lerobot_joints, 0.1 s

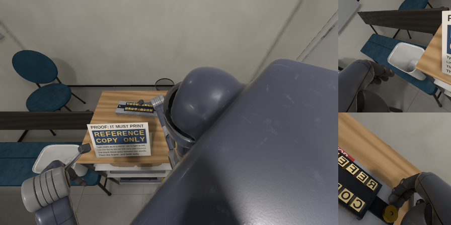R joints 46 9 -3 77 -16 -51 27, 387 -536 38, 1 -2 -100, 45 -89 2, 38, tips 14 20 124, 24 73 125, 6 73 125, -10 41 65, -22 40 59. L joints -34 17 -6 108 -21 -95 33, 429 4 230, 0 0 -100, -100 0 0, 96, tips 15 12 123, 21 -106 124, 4 -106 125, -13 -107 122, -28 -104 102. Torso joints 720. Base. Head -62 54. Camera 67 -66 771, 27 -52 -81, -88 -47 0
{"right_j1.pos": 46.1, "right_j2.pos": 9.1, "right_j3.pos": -3.3, "right_j4.pos": 77.5, "right_j5.pos": -15.8, "right_j6.pos": -51.1, "right_j7.pos": 26.7, "right_grip.pos": 39, "right_thumb_x.pos": 14.4, "right_thumb_y.pos": 20.1, "right_thumb_z.pos": 124.2, "right_index_x.pos": 23.8, "right_index_y.pos": 73.3, "right_index_z.pos": 125.1, "right_middle_x.pos": 6.1, "right_middle_y.pos": 72.7, "right_middle_z.pos": 125.0, "right_ring_x.pos": -9.9, "right_ring_y.pos": 41.2, "right_ring_z.pos": 64.5, "right_little_x.pos": -21.9, "right_little_y.pos": 39.8, "right_little_z.pos": 58.6, "left_j1.pos": -33.8, "left_j2.pos": 17.1, "left_j3.pos": -6.3, "left_j4.pos": 108.4, "left_j5.pos": -21.2, "left_j6.pos": -95.4, "left_j7.pos": 32.6, "left_grip.pos": 100, "left_thumb_x.pos": 15.0, "left_thumb_y.pos": 12.0, "left_thumb_z.pos": 123.1, "left_index_x.pos": 21.1, "left_index_y.pos": -105.7, "left_index_z.pos": 124.2, "left_middle_x.pos": 4.0, "left_middle_y.pos": -106.2, "left_middle_z.pos": 125.3, "left_ring_x.pos": -12.6, "left_ring_y.pos": -106.9, "left_ring_z.pos": 121.5, "left_little_x.pos": -28.2, "left_little_y.pos": -104.4, "left_little_z.pos": 102.2, "t1.pos": 719.7, "forward.pos": 0.0, "left.pos": 0.0, "turn_left.pos": 0.0, "pan.pos": -62.1, "tilt.pos": 54.0}

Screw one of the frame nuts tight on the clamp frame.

{"right_j1.pos": 49.8, "right_j2.pos": 8.6, "right_j3.pos": -2.6, "right_j4.pos": 77.8, "right_j5.pos": -3.8, "right_j6.pos": -47.7, "right_j7.pos": 6.3, "right_grip.pos": 40, "right_thumb_x.pos": 14.5, "right_thumb_y.pos": 20.2, "right_thumb_z.pos": 124.2, "right_index_x.pos": 24.5, "right_index_y.pos": 73.4, "right_index_z.pos": 125.0, "right_middle_x.pos": 6.1, "right_middle_y.pos": 72.7, "right_middle_z.pos": 124.9, "right_ring_x.pos": -9.8, "right_ring_y.pos": 40.1, "right_ring_z.pos": 65.1, "right_little_x.pos": -20.8, "right_little_y.pos": 39.6, "right_little_z.pos": 59.1, "left_j1.pos": -33.7, "left_j2.pos": 17.2, "left_j3.pos": -6.3, "left_j4.pos": 108.3, "left_j5.pos": -21.1, "left_j6.pos": -95.4, "left_j7.pos": 32.5, "left_grip.pos": 100, "left_thumb_x.pos": 15.0, "left_thumb_y.pos": 12.0, "left_thumb_z.pos": 123.1, "left_index_x.pos": 21.1, "left_index_y.pos": -105.7, "left_index_z.pos": 124.2, "left_middle_x.pos": 4.0, "left_middle_y.pos": -106.2, "left_middle_z.pos": 125.3, "left_ring_x.pos": -12.6, "left_ring_y.pos": -106.9, "left_ring_z.pos": 121.5, "left_little_x.pos": -28.2, "left_little_y.pos": -104.4, "left_little_z.pos": 102.2, "t1.pos": 719.7, "forward.pos": 0.0, "left.pos": 0.0, "turn_left.pos": 0.0, "pan.pos": -61.9, "tilt.pos": 54.0}
